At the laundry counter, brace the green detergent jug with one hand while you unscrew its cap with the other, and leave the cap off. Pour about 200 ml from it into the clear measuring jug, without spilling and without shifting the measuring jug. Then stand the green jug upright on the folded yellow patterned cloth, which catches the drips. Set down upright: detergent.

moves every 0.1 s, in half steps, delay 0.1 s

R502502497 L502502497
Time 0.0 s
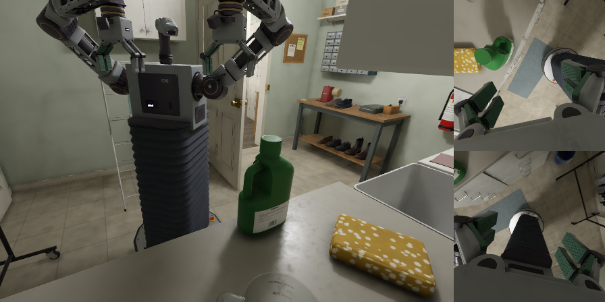C523 R418513436500600500404500529112e341473492 L502511417500600499404500529112e552472501

R502502497500512500500 L519514495496504505500
R501500496500530500500 L543534493493510512500
R505500496500546500500 L559548492491514516500
R508500496502554501500 L561548489489516517500e549560538
R504502495502556501500e495478526 L557544491489516514500e537550541
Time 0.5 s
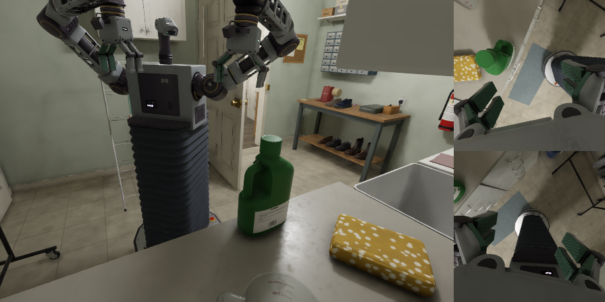C523 R418513436500600500415500553112e341472493 L511518416490599494407493536112e561483503

R498502496500558500500 L552542492489514514500e535554539
R496502495500562500500 L550544490488512513500
R499502494500566500500 L553544490489512512500
R504500495500570500500e500474533 L558546489488514513500
R502500497500576500500 L564550488486516515500
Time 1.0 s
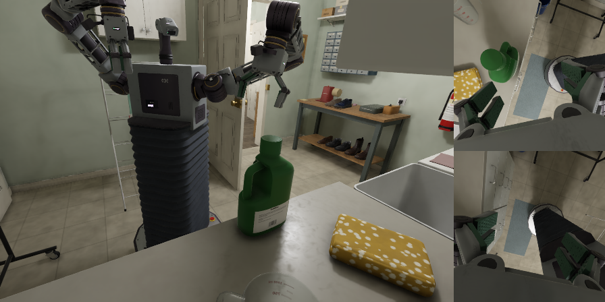C523 R418513436500600501460500592112e344467497 L526529414475596485414486550112e571498512

R502500497500582500500e505472539 L570552490485516516500
R502502497500588500500 L573554490483516515500
R501502496500590500500 L573556490481516515500
R499502494500592500500e514470541 L574558488481516515500
R501502496500594500500 L577560488481516515500
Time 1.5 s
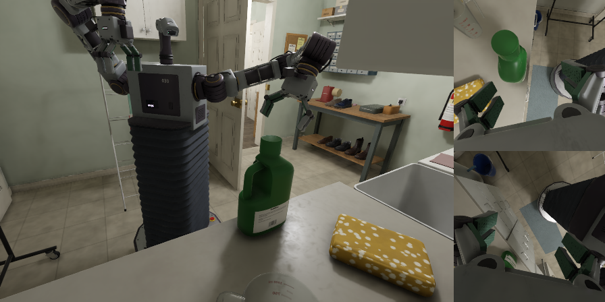C523 R418513436500600501539499592112e349461504 L545544412457587475426483565112e574508522

R504500495500594500500e522470544 L578562489478516516500
R502502494500594500500 L574562488477514517500
R501502496500592500500e526474545 L554570488476514515500
R500502497500592500500 L531578486475514513500
R501500496500596500500 L505588484473514515500
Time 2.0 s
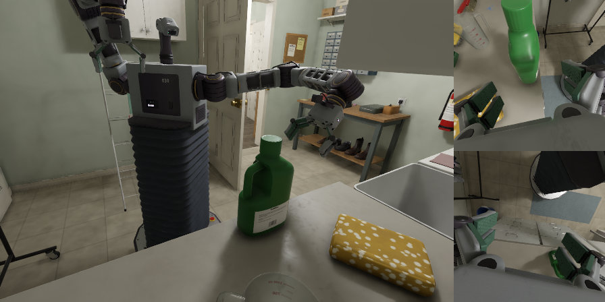C523 R418513436500600501597499526112e358455512 L563562409440572465439488579112e576518525

R501500496500598500500e536480545 L485594483473512515500
R501502496499598502500 L479588484478510513500
R502502497500596503500 L482574487482510511500
R502500497502590501500e541486541 L490546493488506506500
R501500496500584500500 L496518495
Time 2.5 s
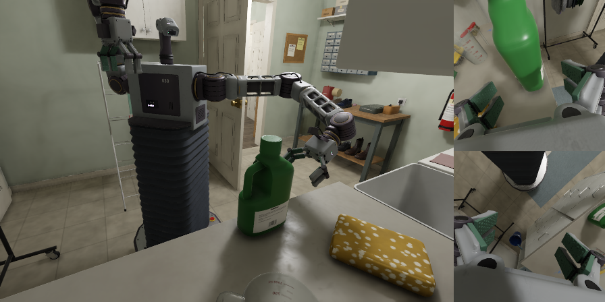C523 R418513436500600501579501438112e370451520 L559583406428555458449499586112e578529522

R501502496500580500500e519492532
R501502496500578500500e500494520 L501502498
R501502496500578500500e492494517
R502500494500570500500e486494515
R502502497500560500500e479496511
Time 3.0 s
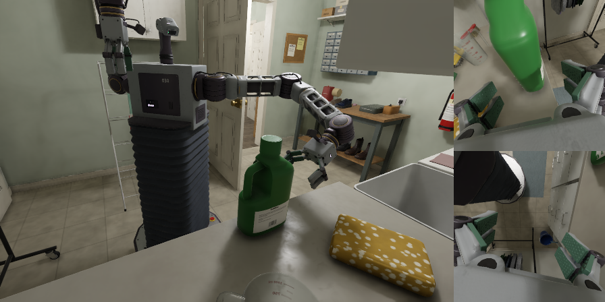C523 R418513436501600501514501401112e377450523 L559584406428555458449500586112e578530522

R502500497499536502500e474494511
R502502497499512502500
Re482494511
hold
hold
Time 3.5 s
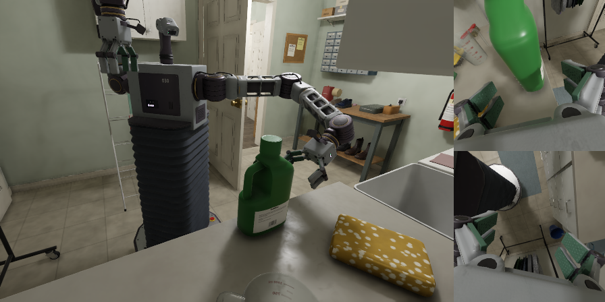C523 R418513436500600500491500400112e373450522 L559584406428555458449500586112e578530522

hold
hold
R504500495 L502504497
R503502492 L504506495
R503502492
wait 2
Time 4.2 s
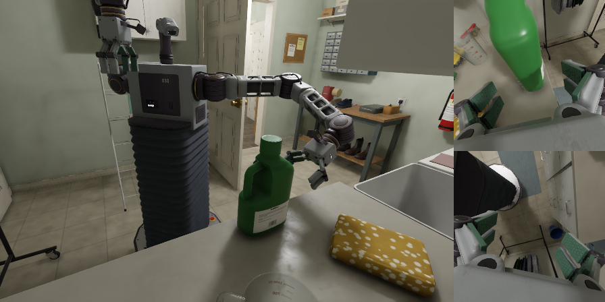C523 R418513435500600500491500400112e373451521 L559584405428555458449500586112e578530522

L481508478e500510503
L457512460e502518491
L444510455
L443508459
L453506469500500500500
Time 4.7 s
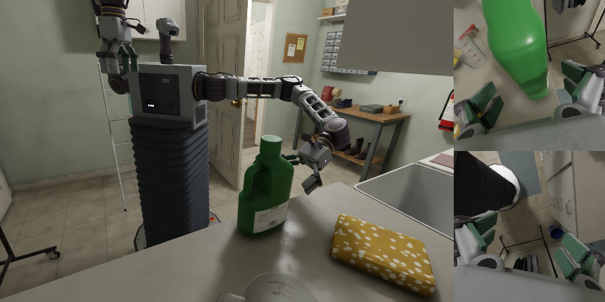C523 R418513435500600500491500400112e373451521 L551585399428555458450500586112e578533517

L461504475
L469504479
L475504481
L485504486
hold
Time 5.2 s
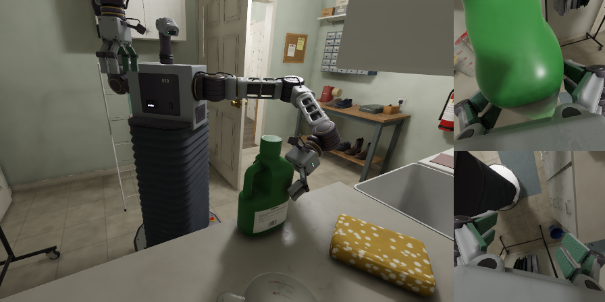C523 R418513435500600500491500400112e373451521 L540586393428555458450500586112e578533512

hold
hold
L502502497500500500460
L502502497500500500460
L502504497500500500460
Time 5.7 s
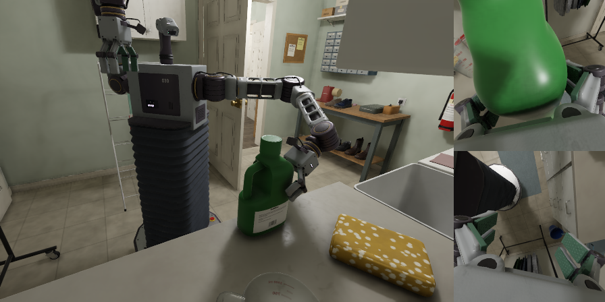C523 R418513435500600500491500400112e373451521 L540586392428555458450500586103e578533512

L502504497500500500460
L502504497500500500490
L502504497500500500490
L502504497500500500490
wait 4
L495470496
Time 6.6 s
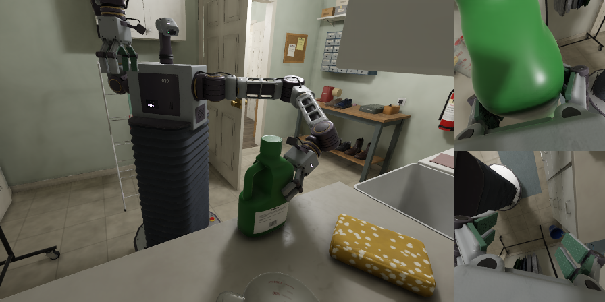C523 R418513435500600500491500400112e373451521 L540586392428555458450500586091e578533512

L482442497
L450438497
L419454504
L401474505
L398484503497502508500
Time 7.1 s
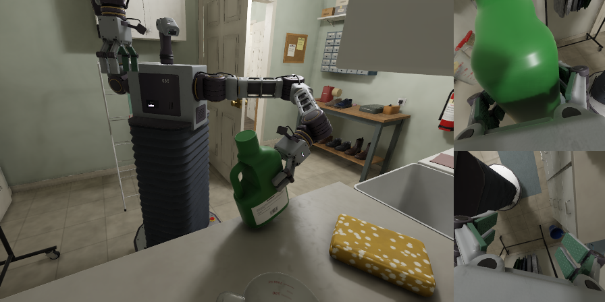C523 R418513435500600500491500400112e373451522 L529577393429556458449500586091e578531514

L399494501498504506500
L402494501
L402492503
L399490504
L400490502
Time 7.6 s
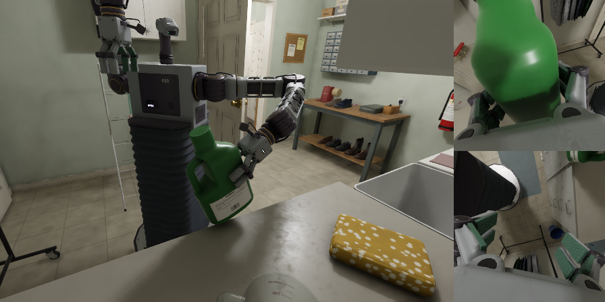C523 R418513435500600500491500400112e373451521 L500576394427555458450500587091e578530508

L400490502
L400492502499502502500
R502502497 L400492502
L400490502
L409490501
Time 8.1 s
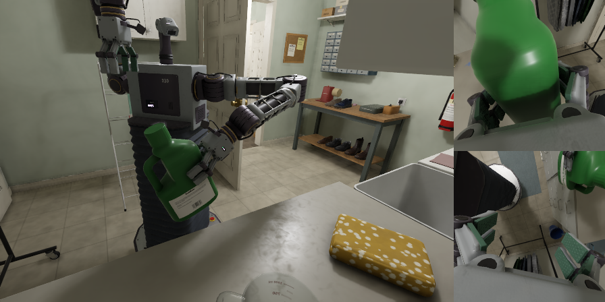C523 R418513435500600500491500400112e373451522 L472576395427555459451500587091e576531495

Re472496504 L444490500499502504500
Re452500494
Re446504489
R504500498e447506487
Re447508487
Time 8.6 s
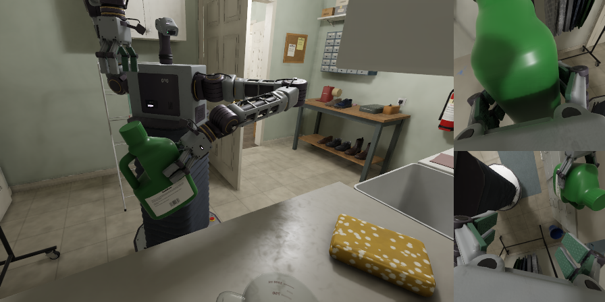C523 R418513435500600500491500400112e367452518 L459575396426555460452499587091e574533486

Re448510486
Re449512484
Re451514482
Re451516482
Re453518482
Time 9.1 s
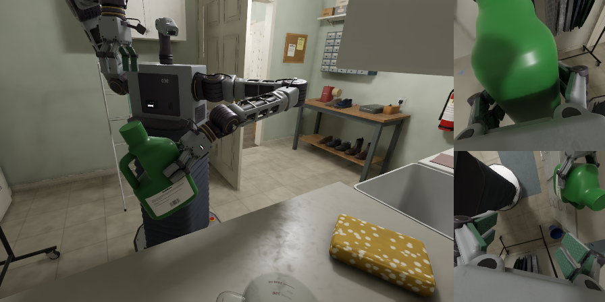C523 R418513435500600500491500400112e356456510 L459575395426554460452500587091e574533486

Re453520482
Re455522480
R503504482500504500500e471520478 L483494499
R506512452501512498500 L442494501
R509520422501522498500 L408494503
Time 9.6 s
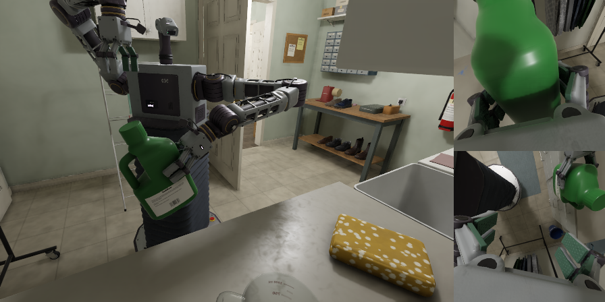C523 R418513434500600499490499401112e349462502 L457575395427555459451500587091e573534485

R508524403500526500500 L398494503500502503500
R510526397500528500500 L402492503e457520422
R511526396500530500500 L416492504
R512528401497528500500 L442490504
R512532408497526500500 L475492503
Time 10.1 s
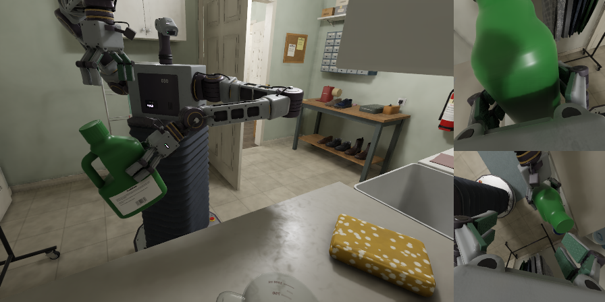C523 R420519409500600502466502406112e363472487 L431575396427555460452500588091e563540465

R511540423497522500500
R508562450497514500500
R503580477
R500574490
R501554496
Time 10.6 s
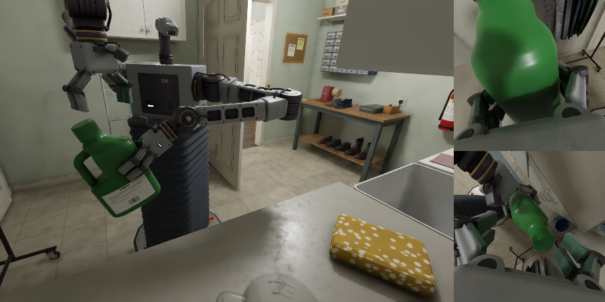C523 R422534394500600501451501413112e372485477 L428575397426555460452499588091e561541463

R502530497
hold
L504494498498500503500
hold
hold
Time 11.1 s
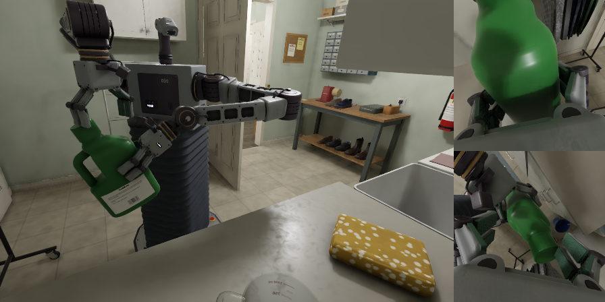C523 R422541393500600500452500413112e370485477 L428575396426555460452500588091e561541462

hold
hold
L504492498
hold
hold
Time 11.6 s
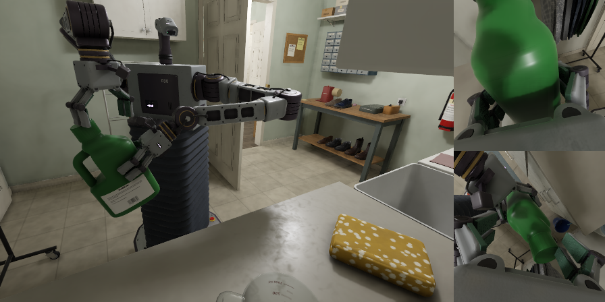C523 R422541393500600500451500413112e370485477 L428575397426555460452499588091e561541462

hold
R484492488507500490500
R467484480513500480500
R455486473516502472500
R455494473517502471500
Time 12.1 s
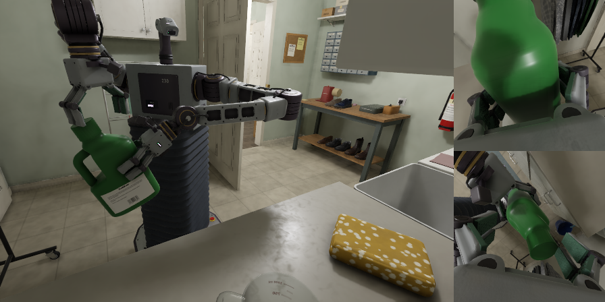C523 R418539392507600504452507413112e367488475 L428574397426554460452500588091e561541462

R461500475516500472500
R470506480514500475500
R488518489508500483500
R501528496503500492500
R510532500
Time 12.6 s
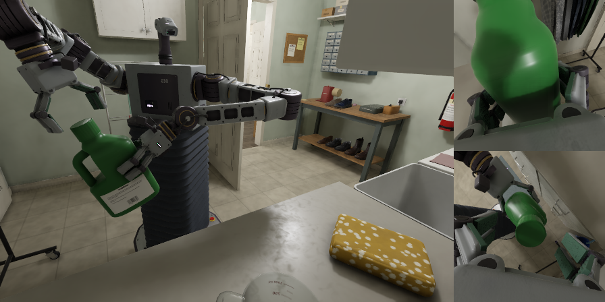C523 R408540387531594517456529415112e360498470 L428575396426554460452500588091e561541463

R512532501
R507520498
hold
hold
R502500497
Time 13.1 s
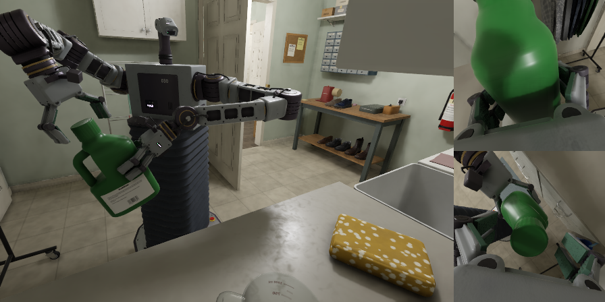C523 R410546388532593517456530416112e358499470 L428575396426554460452500588091e561541463

R502500497502500501460
R505502494506498502460
R508504493508496503460
R508504493505498504460
R504502495502500501460
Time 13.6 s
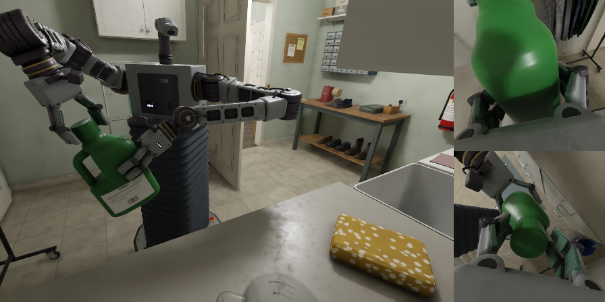C523 R411546388530593521457533416067e362501468 L428575396426554460452500588091e561541463

R502500497500500500460
R501498496500500500490
R502500497500500500490
R504502495500500500490
hold
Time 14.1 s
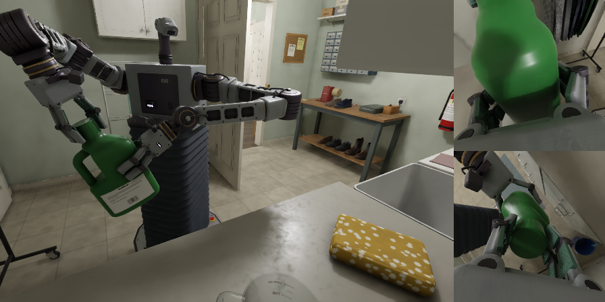C523 R411546388529593520456532416056e363501468 L428575397426554460452500588091e561541463

hold
hold
R510496500496500505500 L504494498494500508500
R516490505492500514500 L504494498489500514500
R526486509488500519500 L507494498487500520500
R529486512486500522500 L507496498486500522500
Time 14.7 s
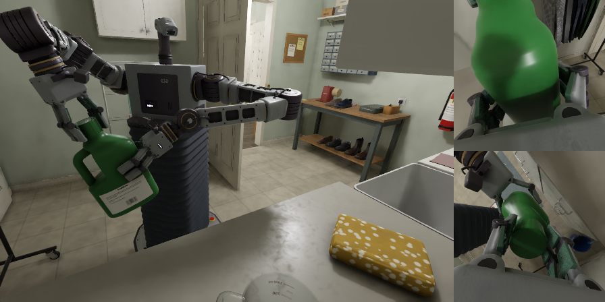C523 R412545388524595517455527415056e363498470 L428575396424548458452501588091e563541464

R529488512486502522500e505444529 L507496498484500521500
R524490511488502519500 L505494496487500520500
R521490506489502517500 L504494495488500516500
R518494503492500514500 L502496497490500513500
R515496504492500511500 L502496497492500511500
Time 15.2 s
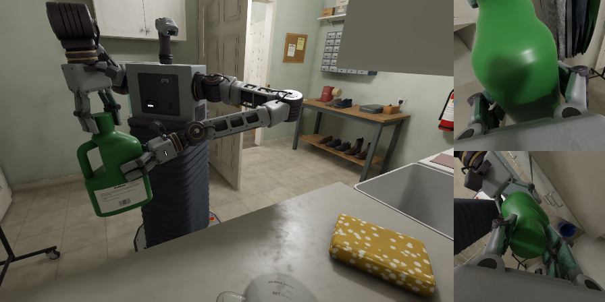C523 R419542392506600504452507413056e368488475 L429574396416527453452503587091e565544469

R512496501494502508500 L504496498494502508500
hold
R502498497499500502500 L501496498499500502500
hold
hold
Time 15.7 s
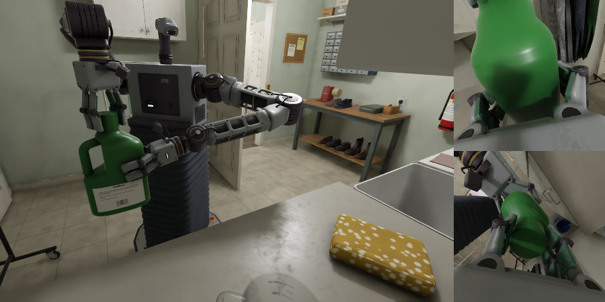C523 R421541394501600501451501413056e370485477 L429574396415521452452504588091e565547470

L502496497499500502517
R504496495500500503500 L502502497500500500500
L502508497
R501486496500500503500 L496504495500498503500
R500486497502500501500 L488498493502498507500
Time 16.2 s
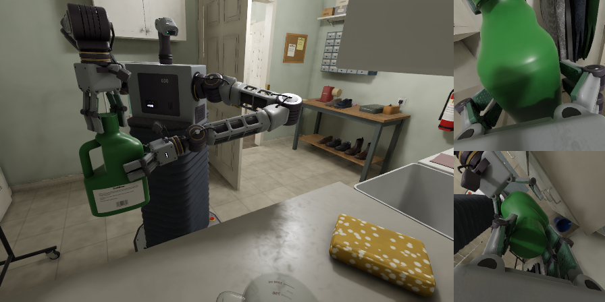C523 R421542394499600501451501413055e371486476 L429574396415521452452504588108e565548470

R500486497503500502500 L485498493504498505500
L486496495504498505500
hold
L500502497
hold
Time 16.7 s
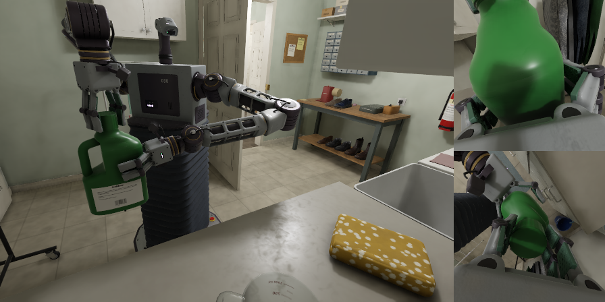C523 R421541394498600503451501413055e372486476 L425573395414518451450500587108e563552469

hold
hold
hold
L501502498500500500460
L501502498500500500460
L501502498500500500460
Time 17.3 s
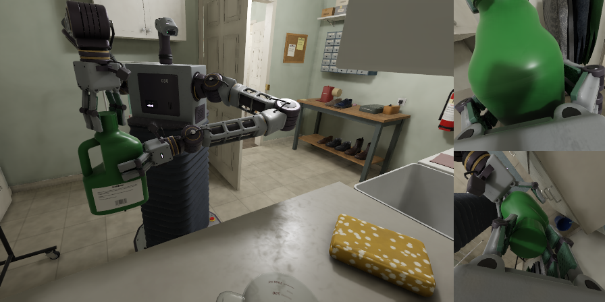C523 R421541394498600502451501413055e372486476 L425573395414518451450500587106e563553469

L502502497500500500460
L502502497500500500490
L502502497500500500490
L501502498500500500490
hold
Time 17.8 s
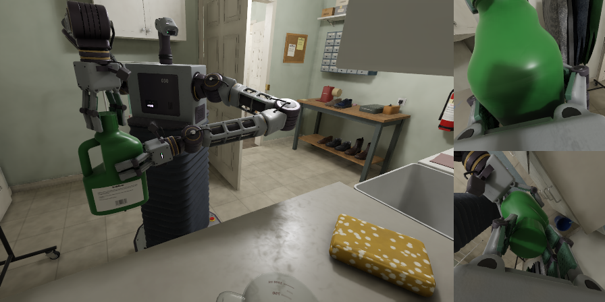C523 R421541394498600502451501413055e372486476 L425573395414518451451500587092e563553469

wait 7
R502492497502500501516
R502494497500500500500
R498496499497500498500
R499508502498500496500 L500484497
R499508502498500496500
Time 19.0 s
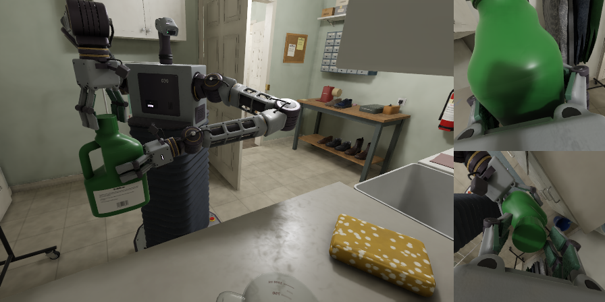C523 R421540394499600501451500413072e371485477 L425574395415519451450500587092e563553469

hold
hold
hold
R501508496502500501460
R499512494502500501460
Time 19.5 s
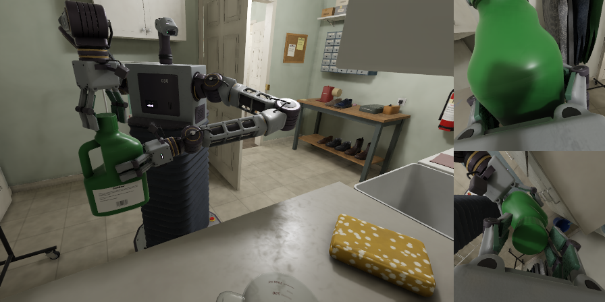C523 R421541394500600500451500413072e369484477 L425574395415519451451500587092e563552469

R499508494500500500460
R501504496500500500460
R501502496500502500490
R502502497500498500490
R502502497499482502490
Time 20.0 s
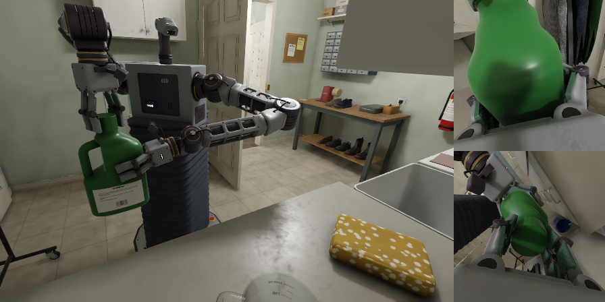C523 R420542394500600501451501413055e369485477 L425574395414519452451500587092e563552468

R502502497499460502500
R501504498502436501500
R501500498502418501500
R501500498502410501500
R502500497500412500500
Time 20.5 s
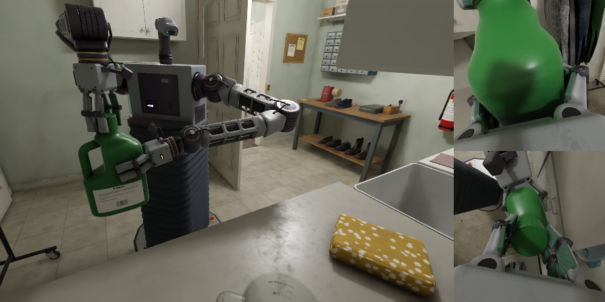C523 R420542394500600500499500400054e367486476 L425574395415519451450500586092e563554469

R502500497500416500500
R502500497502416501500
R502500497502416501500 L502494497
R502500497502416501500
R501502498502416501500
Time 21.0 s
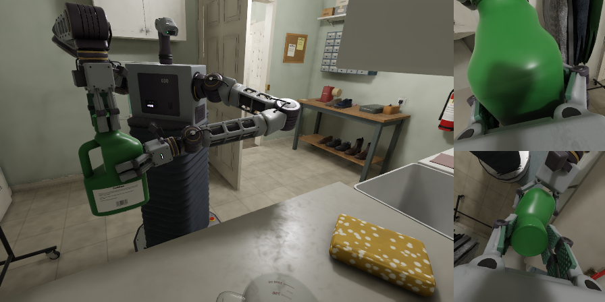C523 R420542394500600499572499431054e364490474 L425574395415518451451500587092e563552469

R500502497502416501500
R500502497503416502500
R502502497502416504500
R502500497502416504500
R501502498502416504500 L504496498499500502500
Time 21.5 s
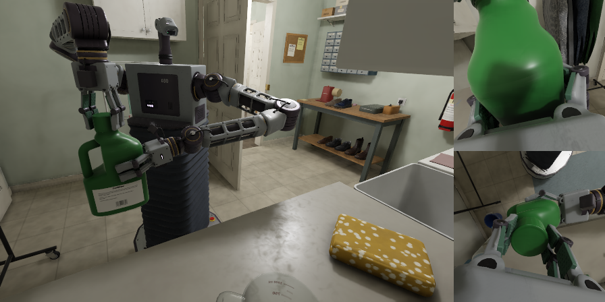C523 R420542394501600499600499504054e361494472 L425574395414518451451500587092e563553469

R501502498502416504500
R500502497502416504500 L502494497
R500502497502418504500
R500502497500418503500
R501502498499418504500e486496502
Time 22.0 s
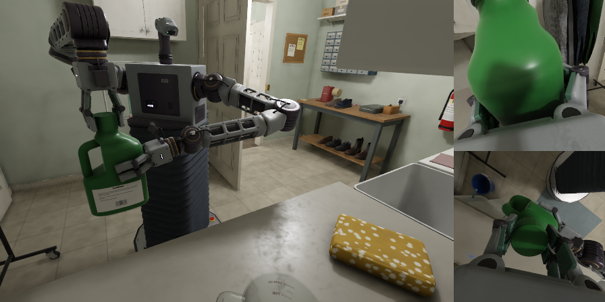C523 R420542394501600500567499574054e360497470 L425574395414518451451500587092e563553469

R501502498499420504500
R501502498501420506500
R501502496499420504500 L504496498
R501502496499418504500
R501502496499420504500
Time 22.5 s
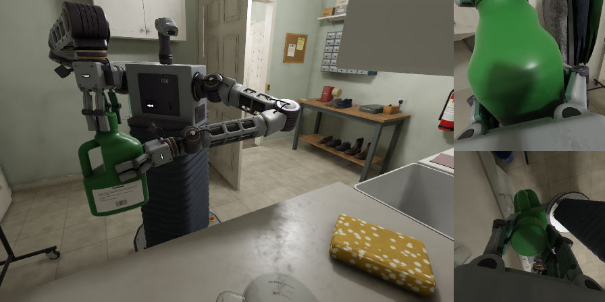C523 R420542394501600500497500600054e359499469 L425574395415518451451500587092e563553469

R502502497499420504500
R502500497500420503500
R502500497499420502500
R500502497499418502500
R500502497499418502500
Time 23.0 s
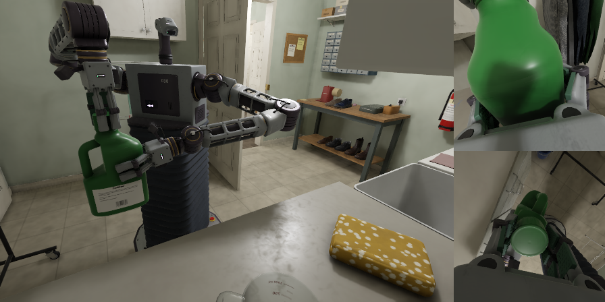C523 R420542394501600501428500569054e360502468 L425574395415518451450500587092e563553469

R501500496499420502500
R502500497499420502500e486492502
R502500497499426502500
R502500497499438502500
R502498497500460500500
